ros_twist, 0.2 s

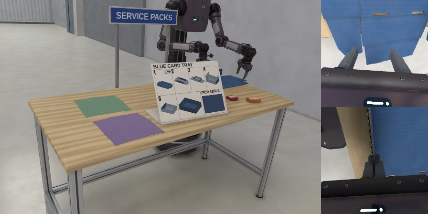R 350 -95 41, 9 0 -100, 100 1 9, 2. L 531 163 56, -31 13 -94, -94 6 32, 70. Base. Camera 1780 -1538 533, -75 55 -37, 57 82 7

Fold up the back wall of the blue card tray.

right_twist: {linear: {x: -0.061, y: 0.076, z: 0.000}, angular: {x: 0.00, y: 0.00, z: -0.08}}
right_gripper: {position: 0.000}
left_twist: {linear: {x: 0.000, y: 0.000, z: 0.000}, angular: {x: 0.00, y: 0.00, z: 0.00}}
left_gripper: {position: 0.070}
cmd_vel: {linear: {x: 0.000, y: 0.000}, angular: {z: 0.00}}
